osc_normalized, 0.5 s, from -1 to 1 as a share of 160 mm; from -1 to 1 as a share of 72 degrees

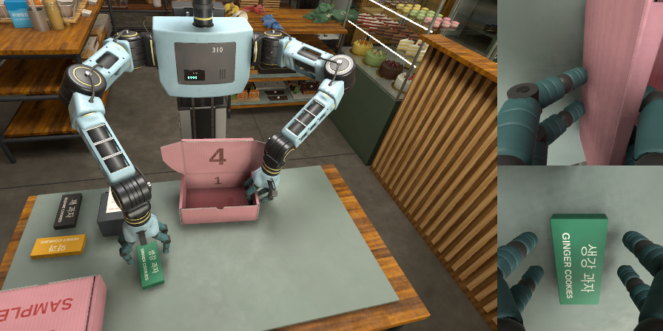R 597 -225 50, 3 0 -100, -16 99 0, 76, tips 19 -46 131, 19 46 131, -19 46 131, -19 -46 131. L 454 120 34, -2 -22 -98, -8 -97 22, 5, tips 18 21 130, 19 -1 128, -19 -2 129, -19 20 130. Base. Camera 1072 -106 776, -71 21 -67, 22 97 7

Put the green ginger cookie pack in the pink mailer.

[-0.007, -0.008, -0.117, 0.000, 0.001, -0.007, -0.17, 0.000, 0.042, 0.000, 0.000, -0.034, 0.000, 0.000, -0.044, -0.002, 0.000, 0.033, 0.000, 0.000, 0.000, 0.000, 0.000, 0.000, 0.000, 1.00, 0.000, 0.000, 0.000, 0.000, 0.000, 0.000, 0.000, 0.000, 0.000, 0.000, 0.000, 0.000, 0.000, 0.000, 0.000]
